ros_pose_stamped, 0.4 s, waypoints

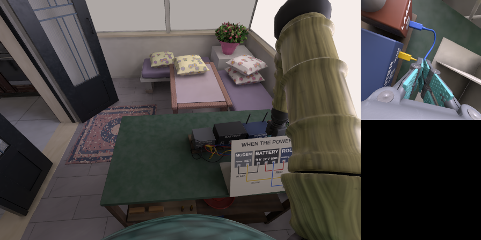R 584 -652 86, -10 -14 -99, -100 -1 10, 3. Base. Head -12 45. Camera 130 -18 851, 69 -15 -71, -21 -98 0
pose: {position: {x: 0.5840, y: -0.6516, z: 0.0863}, orientation: {x: 0.709, y: -0.700, z: 0.013, w: 0.083}}
gripper: {position: 0.0032}
base: {forward: 0.0000, left: 0.0000, turn_left: 0.000}
head: {pan: -0.211, tilt: 0.786}

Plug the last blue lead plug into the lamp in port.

pose: {position: {x: 0.5836, y: -0.6537, z: 0.0863}, orientation: {x: 0.709, y: -0.700, z: 0.014, w: 0.083}}
gripper: {position: 0.0001}
